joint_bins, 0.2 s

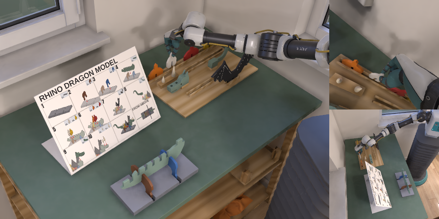R joints 18 58 56 32 -56 39, 389 -764 99, 0 0 -100, 50 -86 0, 0, tips 15 36 124, 16 56 125, 6 44 71, -10 40 63, -21 39 57. Torso joints 377. Base. Camera 763 627 1152, -18 -70 -70, -98 22 3

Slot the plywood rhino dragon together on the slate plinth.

115 140 151 140 118 136 0 128 128 128 128 128 128 128 128 128 128 128 128 128 128 128 128 128 128 128
